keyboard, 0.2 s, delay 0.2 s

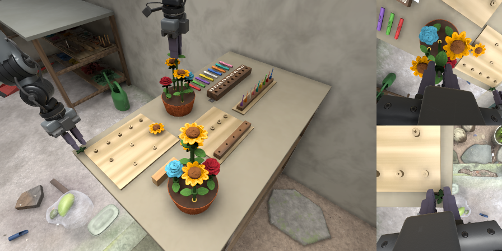R -391 552 463, 25 96 -15, -52 0 -85, 17. L -49 342 704, 0 100 0, -39 0 -92, 17. Base. Camera 601, -1 71 70, 100 2 0

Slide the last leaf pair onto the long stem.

R> d2 f7 s1 L> a1 f5 x6
